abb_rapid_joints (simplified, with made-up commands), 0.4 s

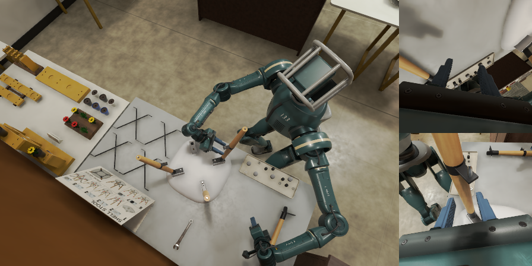R joints 83 -3 -68 48 -55 106 -96, 427 98 940, -69 42 -59, 44 89 12, 42. L joints 79 87 -82 78 -55 100 7, 355 481 853, -12 -59 -80, 27 -79 54, 50. Torso joints 262. Base. Camera 556 455 2003, -3 -40 -91, -98 20 -6
T_ROB_R: MoveAbsJ [83.4,-3.1,-68.2,47.6,-54.6,106.1,-95.7], v10, fine, tool0;
T_ROB_R: g_MoveTo 41.7;
T_ROB_L: MoveAbsJ [79.2,87.0,-81.8,78.2,-55.3,99.8,7.2], v10, fine, tool0;
T_ROB_L: g_MoveTo 50.4;
Set_torso [262.4];
Set_base [0.0,0.0,0.0];

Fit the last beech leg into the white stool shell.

T_ROB_L: MoveAbsJ [74.7,87.2,-84.3,70.1,-68.4,101.8,20.2], v300, fine, tool0;
Set_base [0.2,-0.1,0.0];
